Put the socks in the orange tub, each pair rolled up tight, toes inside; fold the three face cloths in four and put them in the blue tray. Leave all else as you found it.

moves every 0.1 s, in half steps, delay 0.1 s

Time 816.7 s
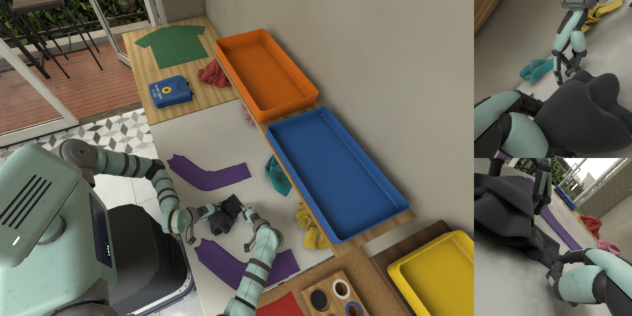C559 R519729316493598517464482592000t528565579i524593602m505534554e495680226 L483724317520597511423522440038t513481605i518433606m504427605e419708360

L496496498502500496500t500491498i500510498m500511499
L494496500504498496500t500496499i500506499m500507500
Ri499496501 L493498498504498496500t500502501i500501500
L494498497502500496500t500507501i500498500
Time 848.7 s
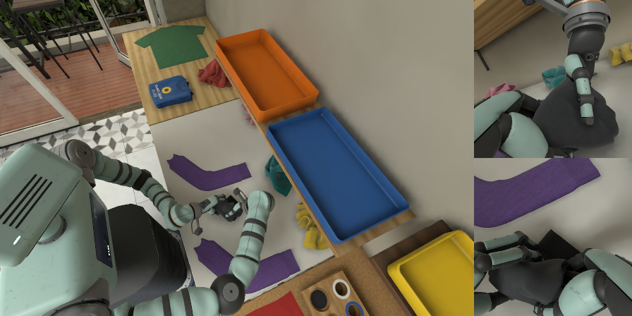C559 R498720317424555467530576558014t513526605i517553605m504553605e499664250 L492723324552585500447533422025t513476603i518440605m504437604e403717353

L497498500t500499501
Lt500499500m500503500
Lt500499500i500502500
Lt500497499i500503500m500503500
L497498500t500492498i500507499m500504500
L499500499t501489497i500509498m500505499
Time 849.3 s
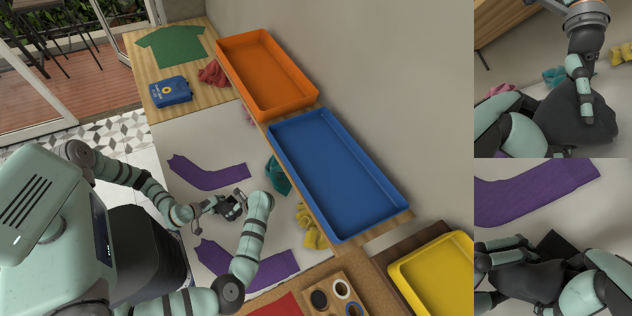C559 R498720317424555467530576558014t513526605i517553605m504553605e499664250 L492723324552585500447533422020t513474603i518442605m504442604e403717353

Lt501489497i500509498
Lt501490497m500504499
L497498500i499508498
hold
Lt501491497m500503499
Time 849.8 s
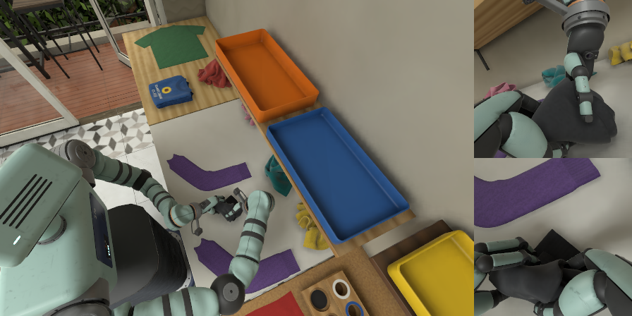C559 R498720317424555467530576558014t513526605i517553605m504553605e499664249 L492723324552585500447533422010t513469602i517446604m504447604e403718353

Lt500494499i500506499m500502500
Lt500495499i500505499
hold
Lt500502501i500501500m500500501
Lt500504501i500499500m500499501
hold
R497494497t500500499i501500500m500501500 Li500501500
R496490496t500499499i500502500m500502500
R496490496t500494500i500507500m500506500
